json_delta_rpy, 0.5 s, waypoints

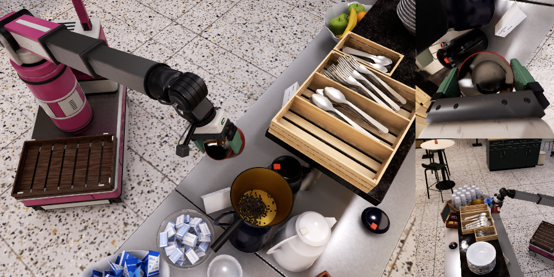R 700 767 254, 27 39 -88, -38 -80 -47, 91. Camera 1108 695 950, -53 5 -85, 10 99 0

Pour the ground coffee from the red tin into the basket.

{"arm": {"position": {"x": -50.9, "y": -9.5, "z": -88.9}, "rotation": {"roll": -24.2, "pitch": -16.3, "yaw": 17.3}, "grip": 0.87}}
